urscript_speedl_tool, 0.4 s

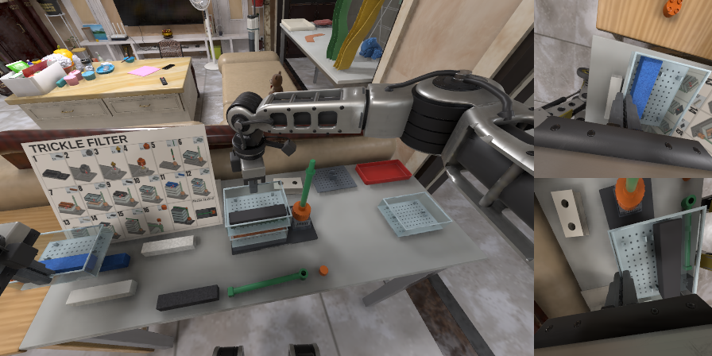R -36 397 331, 0 100 -1, 18 -1 -98, 3. L -455 433 124, 0 100 0, -17 0 98, 3. Base. Camera 1313, 0 74 67, 100 0 0

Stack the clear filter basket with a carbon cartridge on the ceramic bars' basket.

speedl(in_tool([-0.005, -0.019, 0.038, 0.00, 0.00, 0.00]), a=5) # right
rq_move(254) # right
speedl(in_tool([0.000, 0.000, 0.000, 0.00, 0.00, 0.00]), a=5) # left
rq_move(255) # left
set_base([0.000, 0.000, 0.000])
